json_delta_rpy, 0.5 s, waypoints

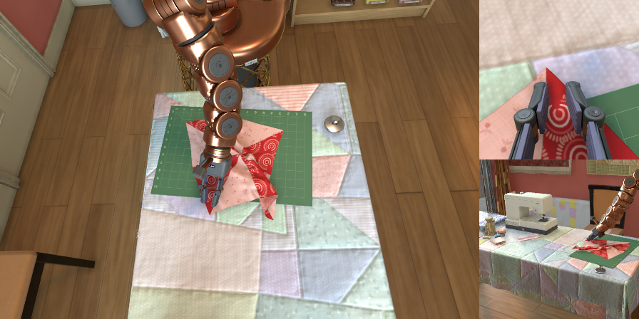R 668 -15 21, 64 -25 -73, -36 -93 0, 21. Camera 890 116 759, -41 -6 -91, 2 100 -7

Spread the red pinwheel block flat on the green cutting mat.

{"arm": {"position": {"x": 12.2, "y": -84.2, "z": -3.9}, "rotation": {"roll": -1.1, "pitch": -2.1, "yaw": -15.4}, "grip": 0.19}}
